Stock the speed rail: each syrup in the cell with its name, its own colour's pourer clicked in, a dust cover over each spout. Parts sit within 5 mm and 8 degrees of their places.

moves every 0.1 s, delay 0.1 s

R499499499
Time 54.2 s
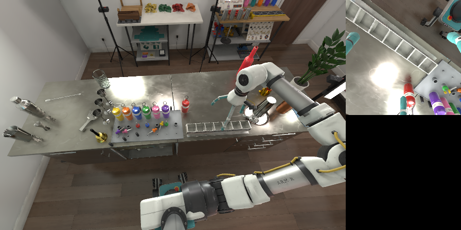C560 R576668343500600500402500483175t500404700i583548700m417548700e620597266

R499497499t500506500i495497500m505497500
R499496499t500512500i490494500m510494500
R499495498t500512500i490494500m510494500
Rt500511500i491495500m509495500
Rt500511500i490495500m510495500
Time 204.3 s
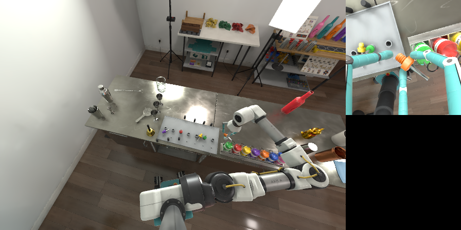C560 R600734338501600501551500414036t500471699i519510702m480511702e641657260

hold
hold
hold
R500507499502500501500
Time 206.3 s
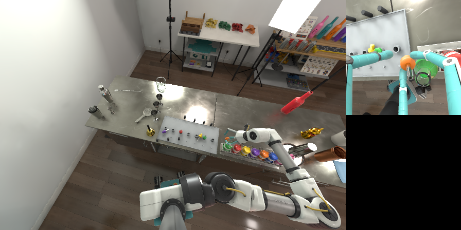C560 R603742336482595527554532422036t500471699i519510702m480511702e639662229

R494460507481500486500
R497465504483500488500
R501471502485500490500
R514481495490500493500
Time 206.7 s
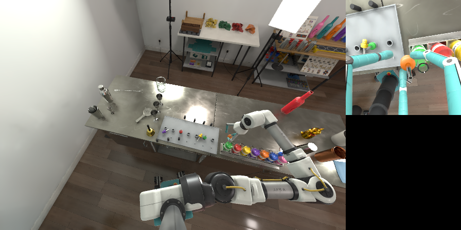C560 R603730336496600506557508418036t500471699i519510702m480511702e642658248

R527488489
R544495481e499505470
R556498476
R563499474
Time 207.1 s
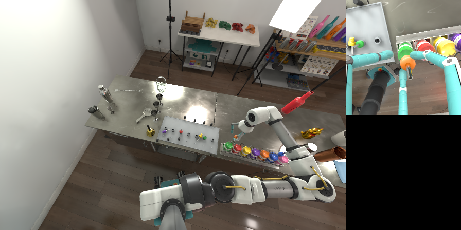C560 R614726332500600500557500418036t500471699i519510702m480511702e642657250

R566500474
R566500474e495503464
R566500474e495504469
R565500473e495504474
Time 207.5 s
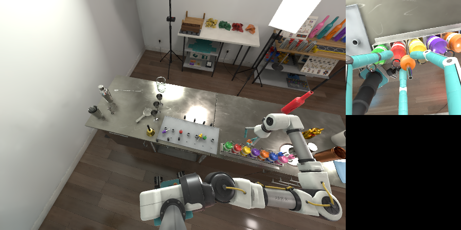C560 R636727324500600500557500418036t500471699i519510702m480511702e640659237

R565500473e496501480
R565500474e497499486
R563500475e498498491
R554499479e499499496
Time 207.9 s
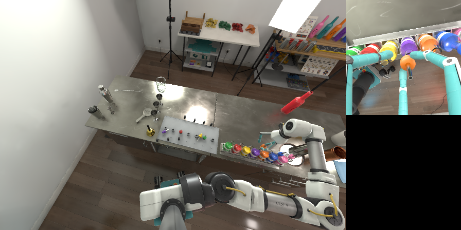C560 R658727316500600500557500418036t500471699i519510702m480511702e639659229

R541499483
R524499490
R511499495
hold
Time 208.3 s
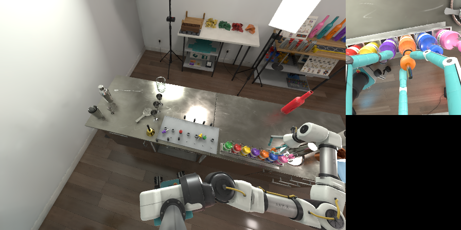C560 R672728311500600500557500418036t500471699i519510702m480511702e638659227

hold
R498498500
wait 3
R498499501
hold
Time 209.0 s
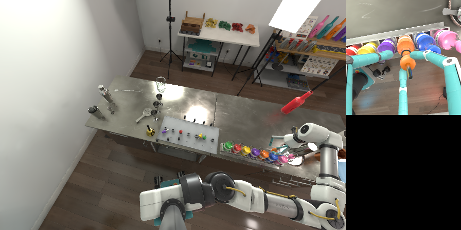C560 R672728310500600500557500418036t500471699i519510702m480511702e638658227

hold
R498498501
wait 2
R498503501498500499500
R498508502496500499500
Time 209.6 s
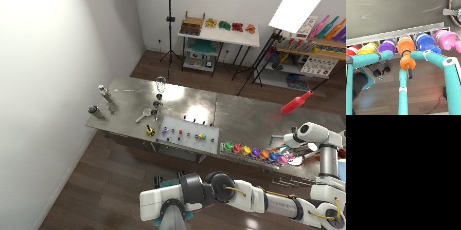C560 R672728311500600500557500418036t500471699i519510702m480511702e638658227

R498509503495500499500
R498508502497500499500
R499506501
R499505499
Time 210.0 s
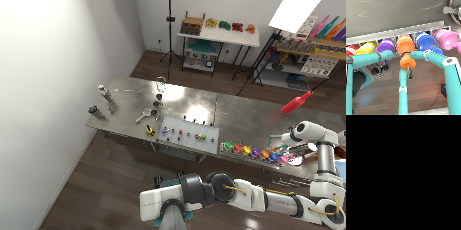C560 R672730311501600495557495418036t500471699i519510702m480511702e639658230

R499505499
R498506500
R498509500e501505505
R498512500e501505505
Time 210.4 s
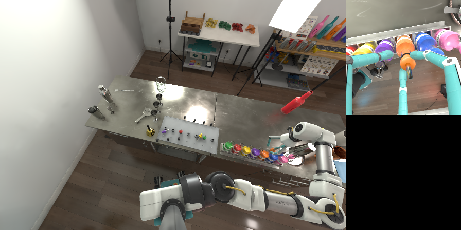C560 R672733311502600495557495418036t500471699i519510702m480511702e639658230

R498509500e501504505
Re501503505
hold
hold
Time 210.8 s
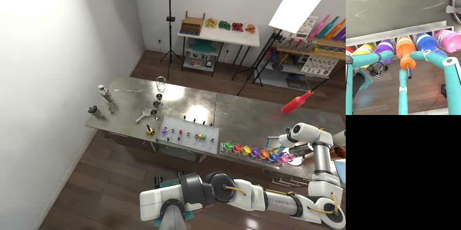C560 R672736311502600495557495418036t500471699i519510702m480511702e639659230

hold
Ri497500499m503499499
R499499499i499500500m501500500
R500499497501500501500t500499500i501500500m499500500
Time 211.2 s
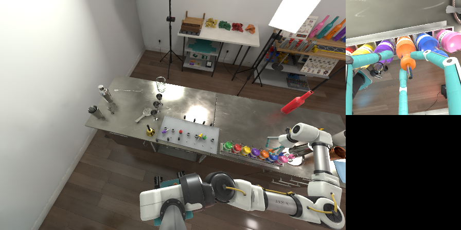C560 R672736311502600495557495418036t500471699i519511702m480511702e639659230

R502500494503500501500t500498500i501500500m499501500
R503501492504500502500t500497500i502501500m498501500
R503501491504500502500t500497500i502502500m498502500
Rt500495500i506504499m494503499
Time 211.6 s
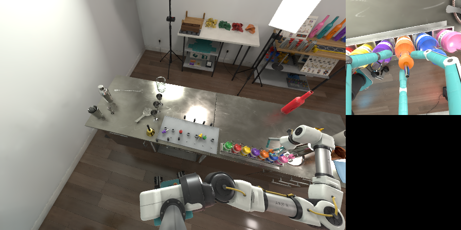C560 R673737310500600498557498418040t500469699i521511702m479512702e638660228

R500500497t500497500i507504498m494504498
Rt500499500i504503498m496503498
Rt500502500m499501498
Rt500504500i499500499m501500499
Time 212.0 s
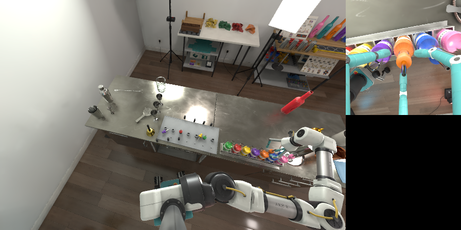C560 R674737309499600500557500418052t500465699i527515700m473516700e638660226

Rt500504500
Rt500504500i495497499m505497500
Rt500504500
Rt500504500i496498500m504497500
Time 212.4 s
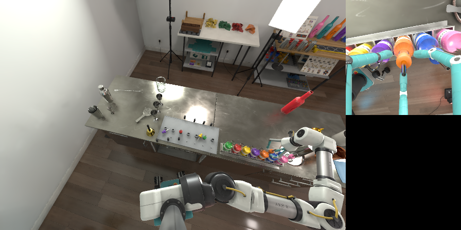C560 R674737309499600500557500418044t500470699i524514699m476514700e638660226

Rt500504500i496498500m504497500
Rt500504500m504498500
Rt500504500i496498500m505498500
Rt500504500i496498500m505498500
